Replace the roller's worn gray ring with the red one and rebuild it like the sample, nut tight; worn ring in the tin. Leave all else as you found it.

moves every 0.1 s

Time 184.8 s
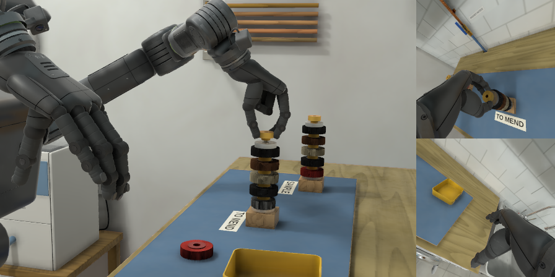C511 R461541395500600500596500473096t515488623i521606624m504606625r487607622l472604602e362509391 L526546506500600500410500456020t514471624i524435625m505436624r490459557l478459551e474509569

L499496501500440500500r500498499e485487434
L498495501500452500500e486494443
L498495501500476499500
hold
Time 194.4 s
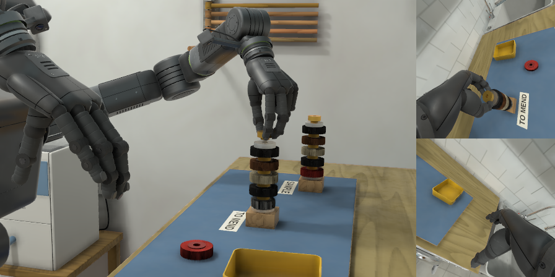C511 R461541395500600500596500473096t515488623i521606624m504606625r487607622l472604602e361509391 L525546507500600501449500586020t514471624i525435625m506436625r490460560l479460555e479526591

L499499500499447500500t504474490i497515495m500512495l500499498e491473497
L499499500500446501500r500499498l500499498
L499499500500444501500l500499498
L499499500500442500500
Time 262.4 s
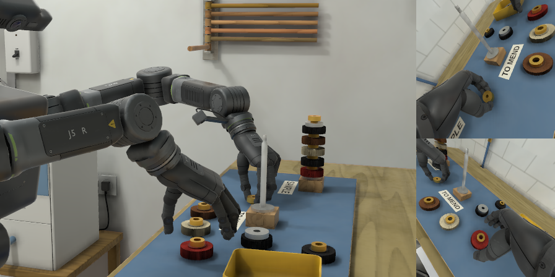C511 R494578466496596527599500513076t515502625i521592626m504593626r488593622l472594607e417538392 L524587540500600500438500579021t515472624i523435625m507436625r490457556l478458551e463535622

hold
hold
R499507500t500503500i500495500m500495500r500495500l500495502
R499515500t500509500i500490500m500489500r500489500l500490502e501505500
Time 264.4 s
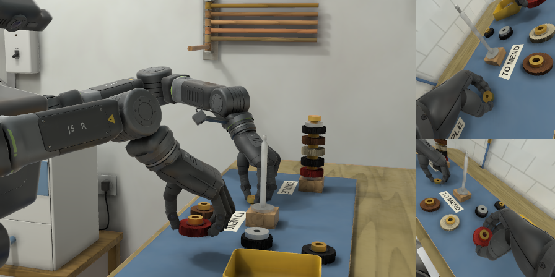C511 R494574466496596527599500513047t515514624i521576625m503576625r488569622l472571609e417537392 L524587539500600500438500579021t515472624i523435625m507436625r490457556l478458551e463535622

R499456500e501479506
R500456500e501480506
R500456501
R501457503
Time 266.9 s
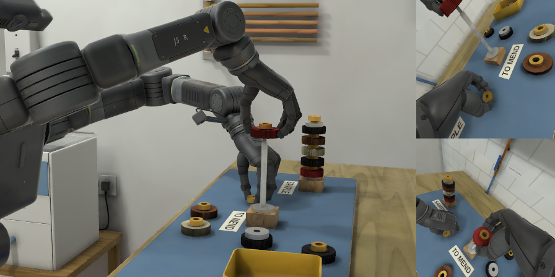C511 R526544506496596527599500514047t515514624i521576625m503576625r488569622l472571609e446519438 L524587540500600500438500579021t515472624i523435625m507436625r490457556l478458551e463535622

R499514499
R499515499
R498518499
R498524499e502510494
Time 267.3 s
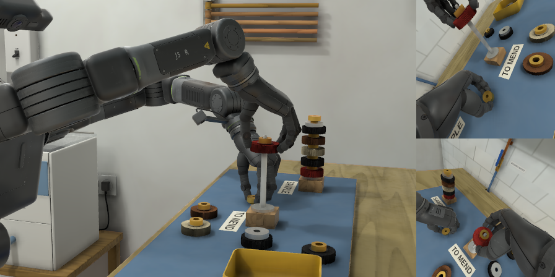C511 R526552506496596527599500514047t515514624i521576625m503576625r488569622l472571609e447522436 L524587540500600500438500579021t515472624i523435625m507436625r490457556l478458551e463535622

R499532499e502513493
R499536499e503514494
R499538499
R499535500
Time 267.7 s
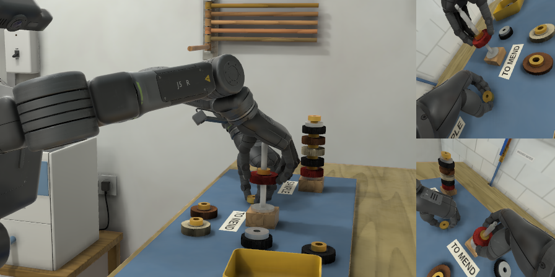C511 R526568506496596527599500514047t515514624i521576625m503576625r488569622l472571609e448528433 L524587540500600500438500579021t515472624i523435625m507436625r490457556l478458551e463535622

R499529500
R499520499
R499511499
R498504499
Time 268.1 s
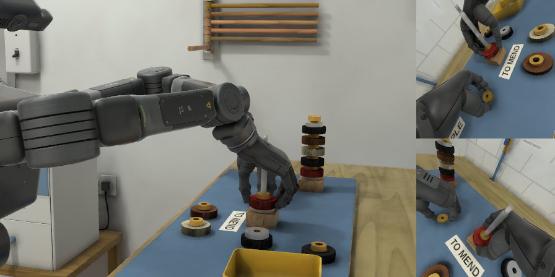C511 R526578506496596527599500513047t515514624i521576625m503576625r488569622l472571609e449534432 L524587540500600500438500579021t515472624i523435625m507436625r490457556l478458551e463535622

hold
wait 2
R499499500t501507500i499495500m501497500
R499498500t499500500i500499500m500499500
R499496500t500499500i500501500m500501500r500501500l500501500
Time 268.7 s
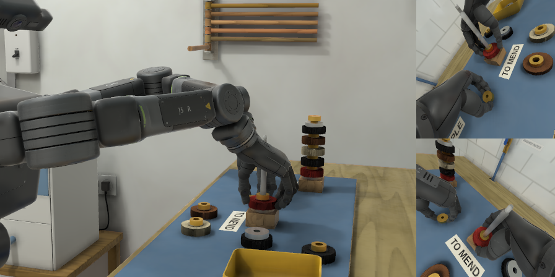C511 R526578506496596527599500513049t515512624i521577626m504576626r488569622l472571609e449534431 L524587540500600500438500579021t515472624i523435625m507436625r490457556l478458551e463535622

R499493500t500499500i500502500m500502500r500502500l500502500
R499483499t500499500i500503500m500503500r500503500l500503500
R499471499t500498500i500503500m500503500r500504500l500504500e498487504
R499462499t500493500i500508500m500509500r500513500l500513500e497480507
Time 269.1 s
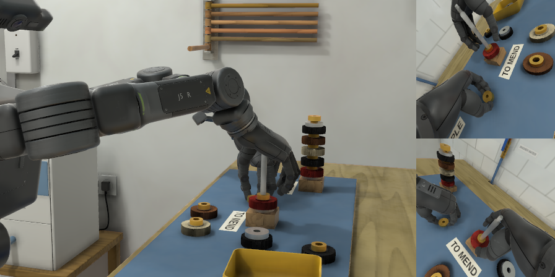C511 R526569506496596527599500514055t515511624i521580626m504580626r488573622l472576609e448530432 L524587540500600500438500579021t515472624i523435625m507436625r490457556l478458551e463535622

R499456500t500489500i500512500m500513500r500518500l501517499
R498454499t500492500i500510500r500517500
R498454499 Lt501485495i499510497m499504498
R499454499l500504499
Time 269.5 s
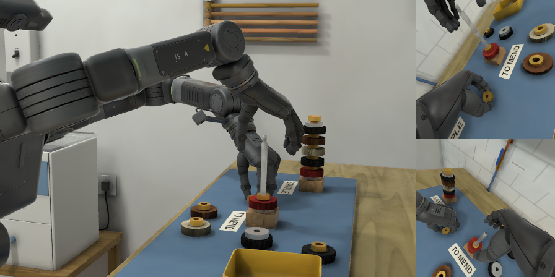C511 R526549506496596527599500514076t515502624i521591626m503592626r488592622l473592608e447522436 L524587540500600500438500579021t514472624i524435625m506436625r490457556l478458551e463535622

R501456496
R505464484500501500500
R511474469500503500500e496491502
R516486457500504500500e497496497
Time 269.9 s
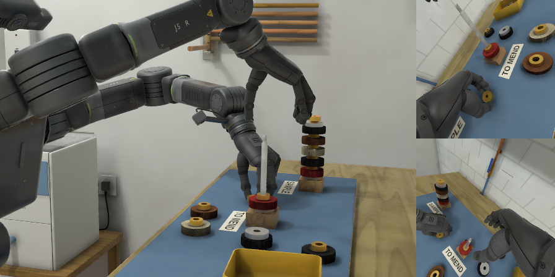C511 R529535497497596527599500511076t515501624i521592626m504592626r488593622l473593608e445516439 L524587540500600500438500579021t514472624i524435625m506436625r490457556l478458551e463535622

R519495450500505500500
R520501448500505500500
R519504451500505499500
R517514454500505499500
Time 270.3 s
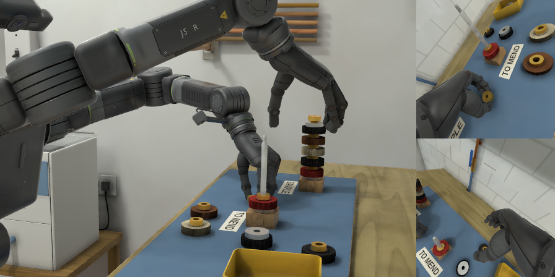C511 R539537476499596528600500503076t515501624i521592626m504592626r488593622l473593608e445519437 L524587540500600500438500579021t514472624i524436625m506436625r490457556l478458551e463535622

R515524457500506500500
R511537467500506500500 Lt503485496i498510497m500504499
R507545480500506499500e500519479
R503550489500506500500
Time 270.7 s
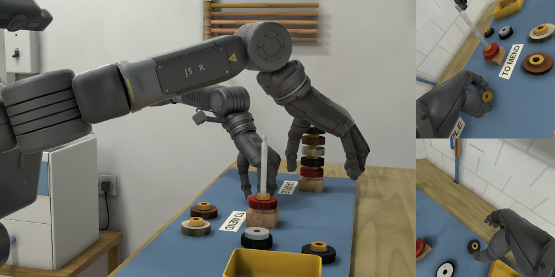C511 R544554463501596528600500494076t515501624i521592626m504592626r488593622l473593608e446527429 L524587540500600500438500579021t514472624i524435625m506436625r490457556l478458551e463535622

R500551496500505500500
R498551499500504500500
R498546500500504500500
R499530500
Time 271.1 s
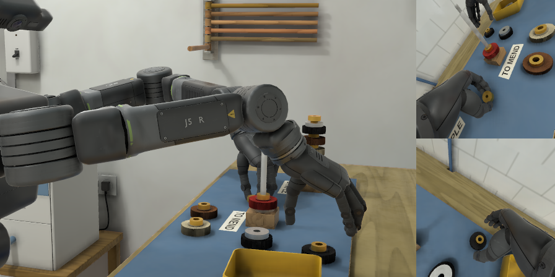C511 R544576463503596528599501488076t515501624i521592626m504592626r488593622l473593608e445537422 L524587540500600500438500579021t514472624i524435625m506436625r490457556l478458551e463535622

R499513499500501499500e501503499
R498504499
R498501500
hold
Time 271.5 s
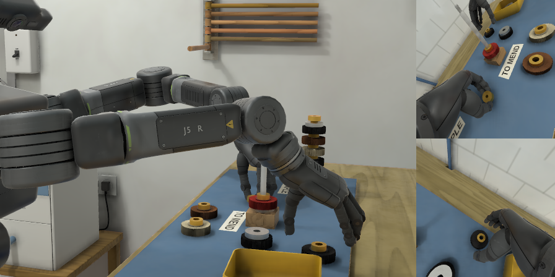C511 R543578463504596527599500488076t515501624i521592626m504592626r488593622l473593608e445537421 L524587540500600500438500579021t514472624i524435625m506436625r490457556l478458551e463535622

R499500500
R499500499
hold
Lt504485496
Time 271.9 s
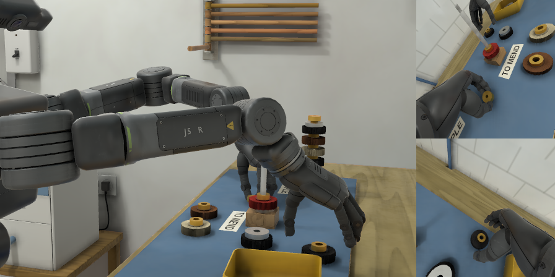C511 R544579463503596527599500488076t515501624i521592626m504592626r488593622l473593608e445538421 L524587540500600500438500579021t514472624i524435625m506436625r490457556l478458551e463535622

hold
R499500500t500502500i500498500m500498500r500498500l500497501
R499506500t500508500i500493500m500492500r500492500l500492501
R499514500t500512500i500489500m500488500r500489500l500488501
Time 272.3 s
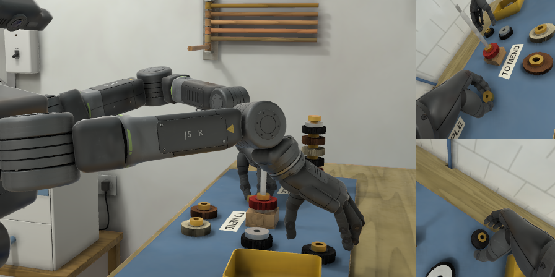C511 R544581463504596527599500488066t515506625i521587626m504587626r488587622l473586610e445538421 L524587540500600500438500579021t515472624i524435625m506436625r490457556l478458551e463535622

R499516500t500511500i500489500m500488500r500489500l500489500
R499514500t500510500i500489500m500488500r500488500l499491500
R498509499t500509500i500495500m500494500r500495500l500496500
R498504499t500499500i500499500m500499500r500494500l500496500
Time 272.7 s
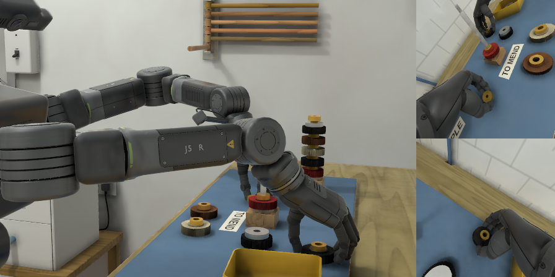C511 R544586463504596528599499488049t515515625i522578626m503577626r488576622l473576609e445541420 L524587540500600500438500579021t515472624i524435625m506436625r490457556l478458551e463535622

Rt500504499i499496499m501499499
Rt501509499i499493499m501497499
Rt501514498i499491499m500496499
hold
Rt501515498i500490499m500494499r500496500l500498500 Lt501485496i498511497
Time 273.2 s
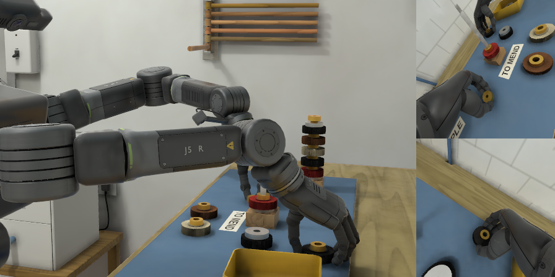C511 R544586463504596527599500488047t515515624i521578626m504577625r488573622l473574609e445542420 L524587540500600500438500579021t515472624i524435625m506436625r490457556l478458551e463535622

R499500499500501501500
R499498499
R498495499
R498485500r500500499
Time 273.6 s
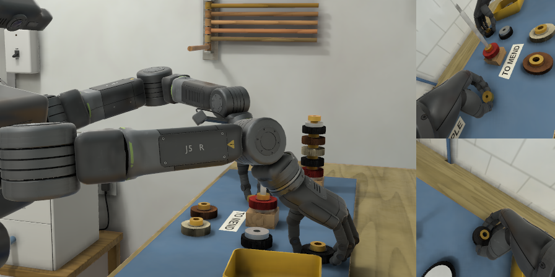C511 R544586463503596527599501487047t515515624i521577626m504576625r488570622l473572609e445541421 L524587540500600500438500579021t514472624i523436625m506436625r490457556l478458551e463535622

R499474500
R499465500
R499460500e500481508
R499457500e499480509
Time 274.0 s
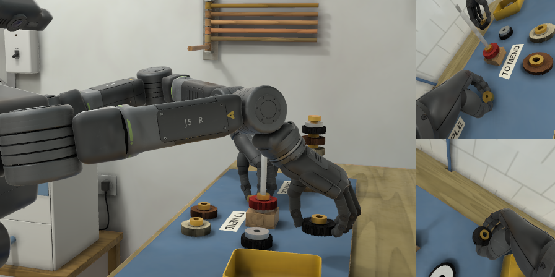C511 R544572463503596527599500487047t515515624i521577626m504576626r488571621l473572609e445535423 L524587540500600500438500579021t514472624i523436625m506436625r490457556l478458551e463535622

R499457499e500481511
R498459499e501483512
R498457502e500482515
R496458506e501481517
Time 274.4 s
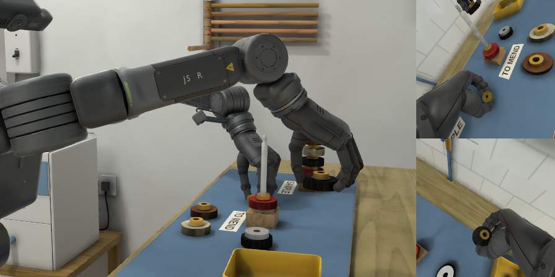C511 R544554464503596527599500487047t515515624i521577626m504576626r488571621l473572609e445526428 L524587540500600500438500579021t514472624i523436625m506436625r490457556l478458551e463535622

R494461511e500481517
R490465519
R487470528
R483478536
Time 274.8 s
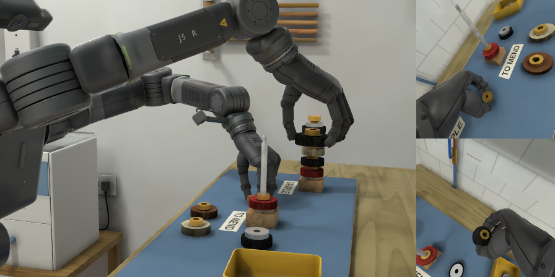C511 R540539472503596527599500487047t515515624i521577626m504576625r488571621l473572609e444518434 L524587540500600500438500579021t514472624i523436625m506436625r490457556l478458551e463535622

R481487540
R479493544
R479497545
R480499544e499490514
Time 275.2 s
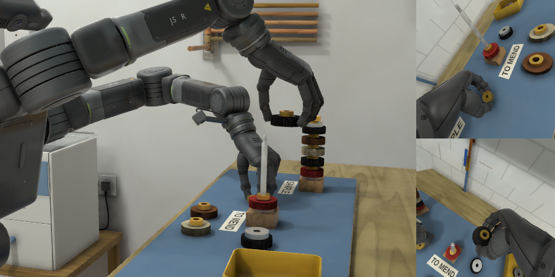C511 R532535491503596527599500487047t515515624i521577626m504576626r488571621l473572609e444514438 L524587540500600500438500579021t514472624i523436625m506436625r490457556l478458551e463535622

R481501541e498490514
R484507531
R490514519
R495512508
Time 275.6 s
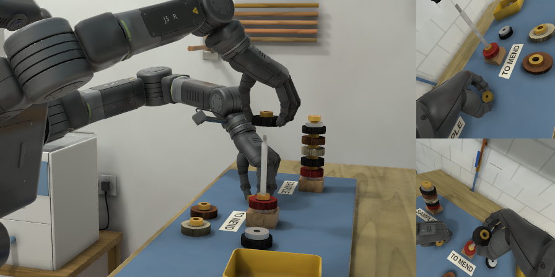C511 R526539506503596527599500487047t515515624i521577626m504576625r488571621l473572609e443512442 L524587540500600500438500579021t514472624i523436625m506436625r490457556l478458551e463535622

R498506501
hold
hold
hold
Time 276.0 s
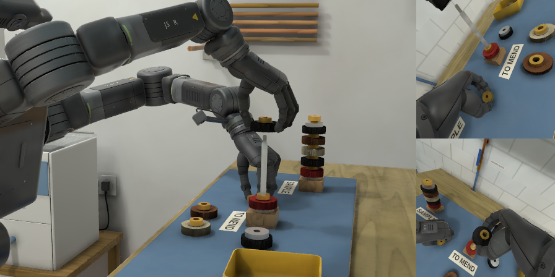C511 R525541506503596527599500487047t515515624i521577626m504576625r488571621l473572609e444512441 L524587540500600500438500579021t514472624i523436625m506436625r490457556l478458551e463535622

R499503499
R499507499
R500510499
R499511500
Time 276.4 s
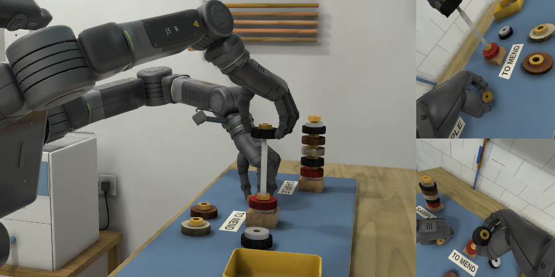C511 R526545506503596527599501487047t515515624i521577626m504576625r488571621l473572609e444514440 L524587540500600500438500579021t514472624i523436625m506436625r490457556l478458551e463535622

R498512500
R499513499
R499514499
R499516498
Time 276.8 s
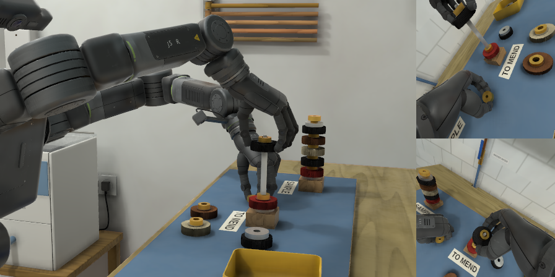C511 R526551506503596527599500487047t515515624i521577626m504576625r488571621l473572609e445516439 L524587540500600500438500579021t514472624i523436625m506436625r490457556l478458551e463535622

R499522499
R499530499e502509495
R498533500
R498532499
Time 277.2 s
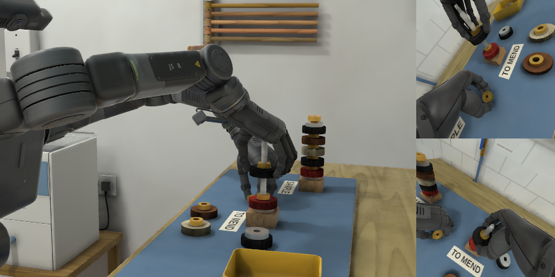C511 R525564506503596527599500487047t515515624i521577626m504576625r488571621l473572609e446520436 L524587540500600500438500579021t514472624i523436625m506436625r490457556l478458551e463535622

R499526499
R499517499
R499509500
R499503499
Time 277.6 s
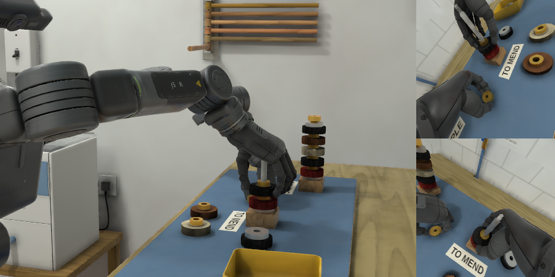C511 R526571506503596527599500487047t515515624i521577626m504576625r488571621l473572609e447525435 L524587540500600500438500579021t514472624i523436625m506436625r490457556l478458551e463535622

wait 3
Rt500507499i500495499m500498499
R499498500t499500500i500499500m500499500
R499496500t500499500i500501500m500501500r500501500l500501500
R499493499t500499500i500502500m500502500r500502500l500502500
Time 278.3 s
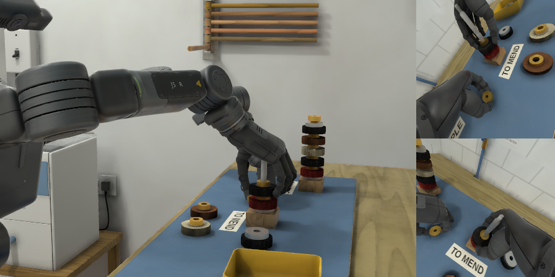C511 R526571506503596527599501487050t515513624i522578626m504577626r488571621l473572609e447525435 L524587540500600500438500579021t514472624i523436625m506436625r490457556l478458551e463535622

R499484499t501499500i500503500m500503500r500503500l500503500
R499473499t500498500i500503500m500503500r500504500l500504500
R498464500t500493500i500507500m500508500r500513500l500513500e495484506 Lt503485496m500503499
R498458500t500488500i500512500m500513500r500518500l500518498e495481509
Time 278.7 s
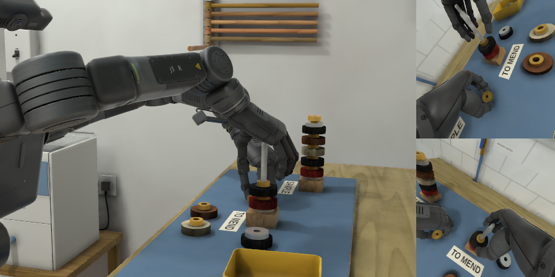C511 R526561506503596527599500487057t515510624i522583626m504582626r488577621l472579610e446520436 L524587540500600500438500579021t514472624i523436625m506436625r490457556l478458551e463535622

R499456499t500491500i499510500r500515500
R498457499500499500500l500507498
R495457498
R488461495500498500500
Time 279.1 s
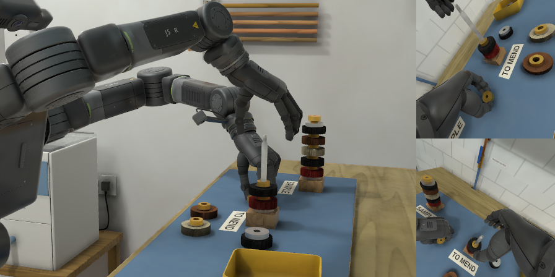C511 R525542506503596527599501488076t515502624i521592626m504592625r488592621l472593607e444513440 L524587540500600500438500579021t514472624i523435625m506436625r490457556l478458551e463535622

R474473488500495499500e486486481
R460488482500491499500
R453497478500490500500
R454504479500489501500
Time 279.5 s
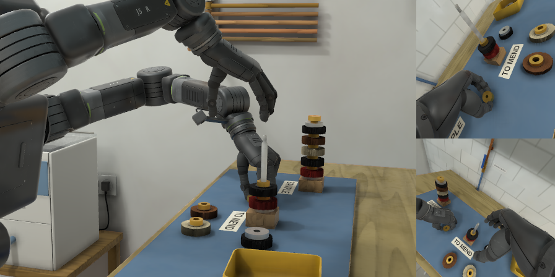C511 R510535499501596527600499499076t515501624i521592626m504592625r488592621l472594607e436510426 L524587540500600500438500579021t514472624i523435625m506436625r490457556l478458551e463535622

R458516482500488501500
R464529485500487501500e484518463
R476540490500487501500
R488547494500487501500
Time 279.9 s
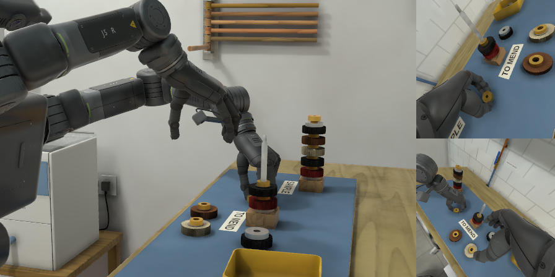C511 R495547493496596527598500517076t515501624i521592626m504592625r488592621l472594607e430517411 L524587540500600500438500579021t514472624i523435625m506436625r490457556l478458551e463535622

R496550498501489500500
R499551499501490500500e504529490
R499548500500490500500e503526492
R499544499500491500500e504525495
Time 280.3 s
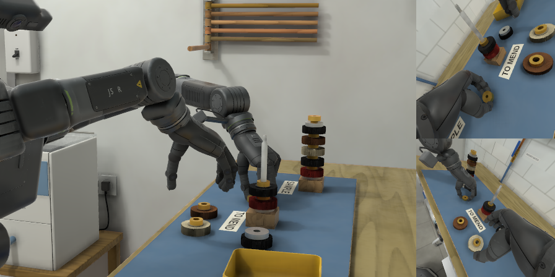C511 R494569492491596526594500533076t515501624i521592626m504592625r488592621l472594607e431530406 L524587540500600500438500579021t514472624i523435625m506436625r490457556l478458551e463535622

R499529499500495500500
R498514499500498500500
R499504500500499500500
R499502500
